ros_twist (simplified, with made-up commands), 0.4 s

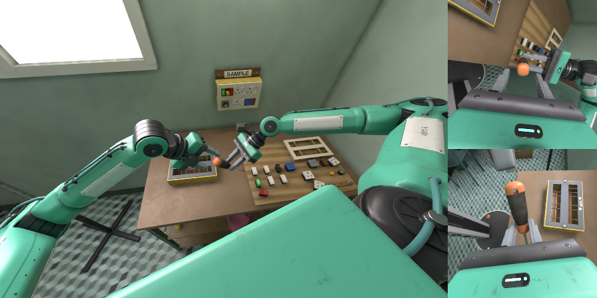R 428 -196 232, 1 71 -71, 100 -1 0, 27. L 427 -116 307, 0 -66 -76, 0 -76 66, 56. Base. Head -24 49. Camera 126 -34 715, 60 -27 -75, -41 -91 0

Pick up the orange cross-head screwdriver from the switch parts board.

right_twist: {linear: {x: 0.000, y: 0.000, z: 0.000}, angular: {x: 0.00, y: 0.00, z: 0.00}}
right_gripper: {position: 0.000}
left_twist: {linear: {x: 0.000, y: -0.009, z: -0.006}, angular: {x: 0.00, y: 0.00, z: 0.00}}
left_gripper: {position: 0.056}
cmd_vel: {linear: {x: 0.000, y: 0.000}, angular: {z: 0.000}}
head: {pan: 0.00, tilt: 0.00}
